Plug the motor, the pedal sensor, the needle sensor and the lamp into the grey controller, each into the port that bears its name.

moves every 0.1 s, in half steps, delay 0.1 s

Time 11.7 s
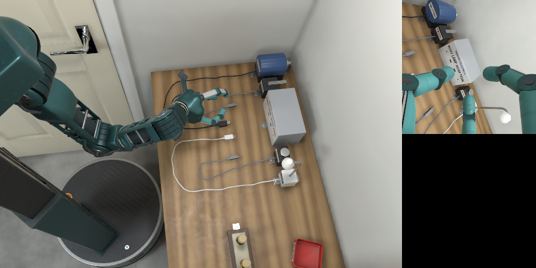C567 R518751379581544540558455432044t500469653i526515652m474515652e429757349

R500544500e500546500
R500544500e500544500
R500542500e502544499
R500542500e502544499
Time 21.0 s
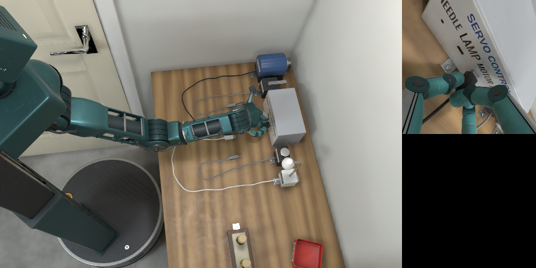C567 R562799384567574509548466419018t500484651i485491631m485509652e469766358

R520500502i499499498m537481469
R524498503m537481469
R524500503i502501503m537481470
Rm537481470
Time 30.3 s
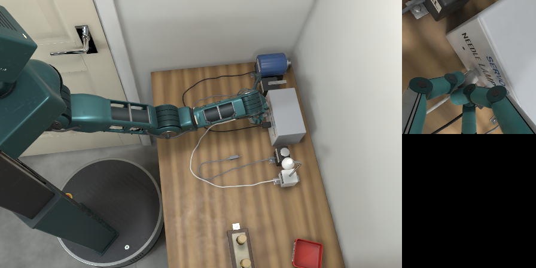C567 R561799394551586507554474420017t500484653i483490633m486508653e477755364

Ri496498495
R509500501i499499499
R513502500i501501502
R517502501
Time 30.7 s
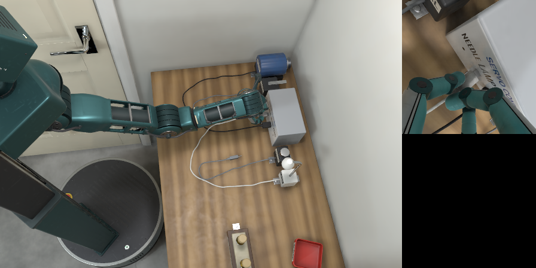C567 R561799394551586507554474420019t500485653i480489629m486508653e478754364

R519502500
R523502501
R526502502t500534477i499500500m542477461
hold
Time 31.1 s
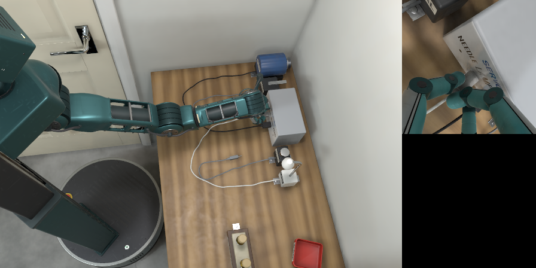C567 R563799394550586506554475420019t500485653i481489631m486508653e479751364

hold
hold
R504502499
R493502498
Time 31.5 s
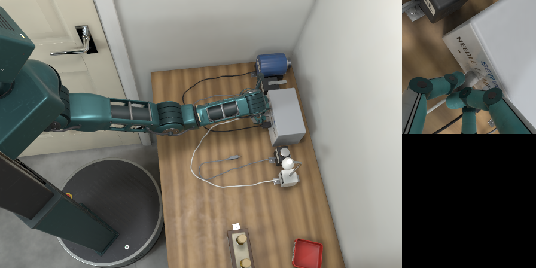C567 R562799394550586506554474420019t500485653i480489630m486508653e479752364

R493504498
hold
hold
Rt500527484m534480474
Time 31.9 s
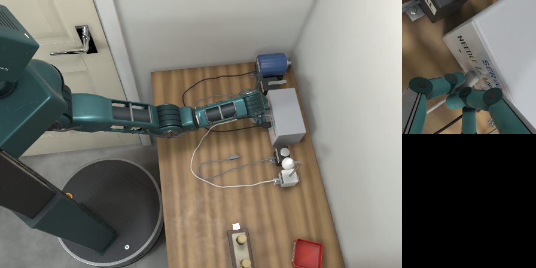C567 R562799394552585507554474420019t500485653i480489630m486508653e478754364

R497502499t500510496m513493494
Rt500499500m499500500
Rt500499500i501501501
Rt500499499i502501501m499501499
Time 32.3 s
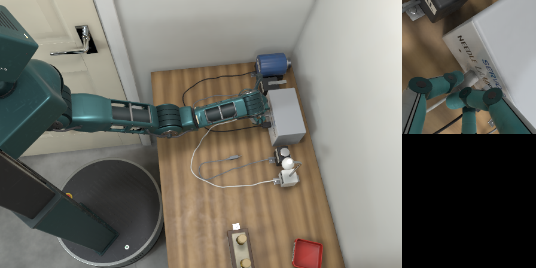C567 R562799394551585507554474420022t500482654i481489631m485509654e478754364

Rt500499499i503502501m498501499
Rt500496499i510506506m495503500
Rt500492499i526515515m492505500
R493492498i529517517m492505500
R482480497t500501500i522513513m496502500
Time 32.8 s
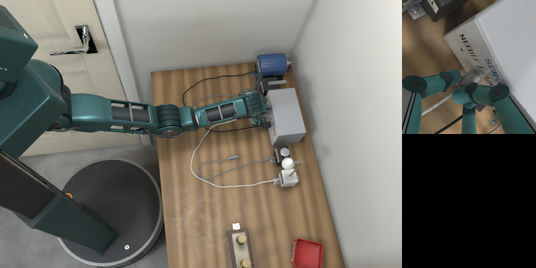C567 R562800394551586507554474420017t500475652i497499641m481511652e477755364

R466468498t500506500i514508508m500500499
R449460503i509505505m504497500
R427466514501500497500i505503502m505497500
R412476526501498496500
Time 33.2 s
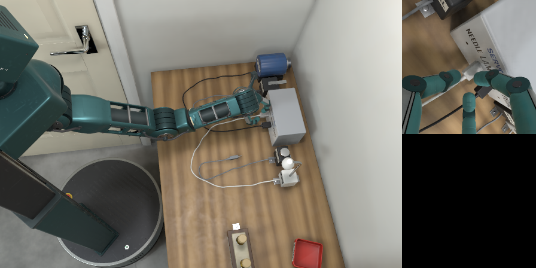C567 R554793394552585507554474420025t500480652i516509652m480512652e471763364

R401490533502494485500
R402496535504490474500
R411504530507488468500
R426508525506490471500
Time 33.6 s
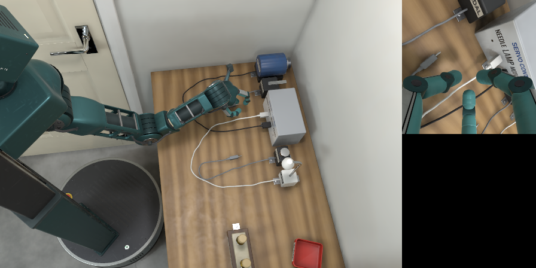C567 R534791400562578511554469422024t500480652i518510652m483510652e452778364

R439518519504494480500
R449526518501496491500
R462530514
R474526510
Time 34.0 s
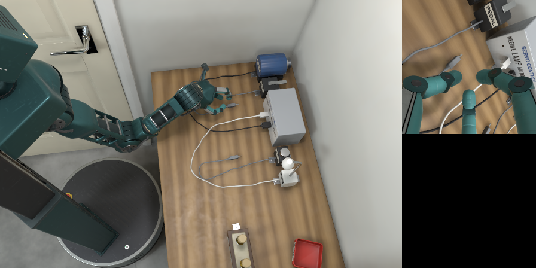C567 R523794404570569516553464423024t500480652i518510652m483510652e439785363

R485518505
hold
hold
hold
